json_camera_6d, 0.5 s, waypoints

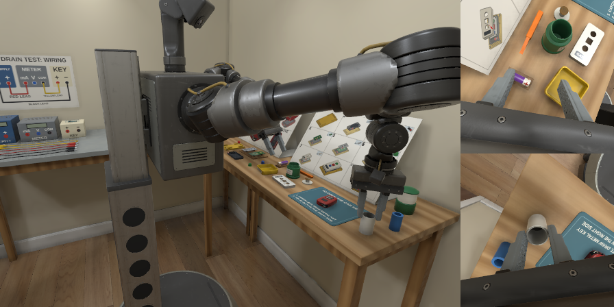R 360 155 675, -2 95 32, -95 -11 29, 32. L 200 -12 1102, 36 92 -14, -75 20 -63, 66. Base. Camera 412, 2 -95 -32
{"right": {"position": [0.360, 0.155, 0.675], "rotation": [-0.313, 0.296, -0.903, -0.950, -0.114, 0.292], "gripper": 0.032}, "left": {"position": [0.200, -0.012, 1.102], "rotation": [0.556, -0.331, -0.763, -0.748, 0.202, -0.632], "gripper": 0.066}, "base": [0.000, 0.000, 0.000]}

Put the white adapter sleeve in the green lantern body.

{"right": {"position": [0.359, 0.155, 0.674], "rotation": [-0.313, 0.295, -0.903, -0.950, -0.113, 0.292], "gripper": 0.026}, "left": {"position": [0.193, -0.017, 1.118], "rotation": [0.557, -0.329, -0.763, -0.748, 0.200, -0.632], "gripper": 0.066}, "base": [0.000, 0.000, 0.000]}
